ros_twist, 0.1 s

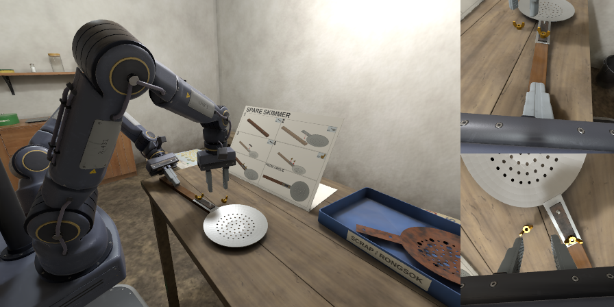R 432 -285 61, 0 1 -100, -88 47 0, 40. L 395 -103 28, -1 -84 -55, -100 2 0, 0. Base. Camera 10 -726 400, 69 63 -35, 66 -75 -3

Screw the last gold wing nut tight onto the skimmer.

right_twist: {linear: {x: 0.026, y: -0.025, z: -0.013}, angular: {x: 0.03, y: 0.01, z: 1.13}}
right_gripper: {position: 0.040}
left_twist: {linear: {x: 0.000, y: 0.000, z: 0.000}, angular: {x: 0.00, y: 0.00, z: 0.00}}
left_gripper: {position: 0.000}
cmd_vel: {linear: {x: 0.000, y: 0.000}, angular: {z: 0.00}}
